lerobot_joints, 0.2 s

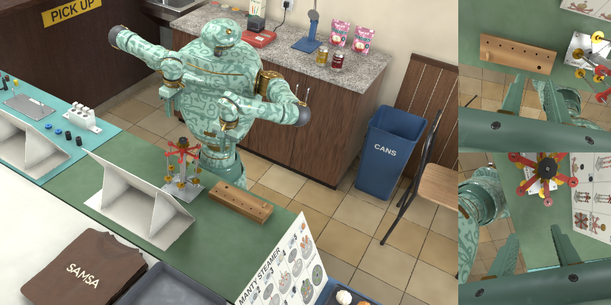R joints 144 23 -106 101 163 -106 28, 416 -73 352, 0 -1 -100, 97 -23 0, 46. L joints 110 36 -79 94 152 -137 97, 506 181 294, 0 2 -100, -26 -96 -2, 28. Torso joints 280. Base. Camera 1769 511 1356, -75 -19 -63, -29 95 6
{"right_j1.pos": 143.6, "right_j2.pos": 22.9, "right_j3.pos": -105.7, "right_j4.pos": 101.2, "right_j5.pos": 162.8, "right_j6.pos": -105.5, "right_j7.pos": 28.1, "right_grip.pos": 41, "left_j1.pos": 110.5, "left_j2.pos": 36.1, "left_j3.pos": -78.7, "left_j4.pos": 94.1, "left_j5.pos": 151.5, "left_j6.pos": -137.2, "left_j7.pos": 96.8, "left_grip.pos": 25, "t1.pos": 280.2, "forward.pos": 0.0, "left.pos": 0.0, "turn_left.pos": 0.0}

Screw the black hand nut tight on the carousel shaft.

{"right_j1.pos": 142.3, "right_j2.pos": 27.2, "right_j3.pos": -101.5, "right_j4.pos": 105.4, "right_j5.pos": 164.1, "right_j6.pos": -110.2, "right_j7.pos": 33.2, "right_grip.pos": 41, "left_j1.pos": 110.5, "left_j2.pos": 36.1, "left_j3.pos": -78.6, "left_j4.pos": 94.0, "left_j5.pos": 151.5, "left_j6.pos": -137.3, "left_j7.pos": 96.7, "left_grip.pos": 25, "t1.pos": 279.7, "forward.pos": 0.0, "left.pos": 0.0, "turn_left.pos": 0.0}
